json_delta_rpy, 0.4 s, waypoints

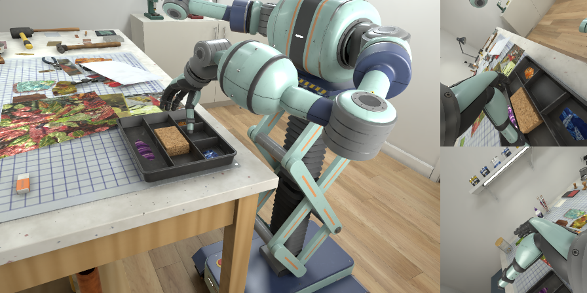R 511 -99 425, 54 77 -34, 80 -59 -9, 96, tips 15 -12 123, 21 106 124, 4 106 125, -13 107 122. L 496 38 84, 28 1 -96, 3 100 2, 96, tips 15 26 115, 21 -119 116, 4 -119 117, -13 -119 114. Camera 754 740 437, -41 -76 -50, -89 45 6

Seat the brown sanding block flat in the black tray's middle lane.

{"right": {"position": {"x": -0.4, "y": 0.7, "z": 0.8}}, "left": {"position": {"x": -29.0, "y": 60.1, "z": 41.6}, "rotation": {"roll": 0.0, "pitch": 0.1, "yaw": 0.6}, "thumb": {"thumb_x": 0.7, "thumb_y": -0.6, "thumb_z": 0.8}, "index": {"index_x": -0.1, "index_y": 0.1, "index_z": -0.4}, "middle": {"middle_x": 0.1, "middle_y": -0.3, "middle_z": -0.3}, "ring": {"ring_x": 0.1, "ring_y": -0.8, "ring_z": -0.4}}}
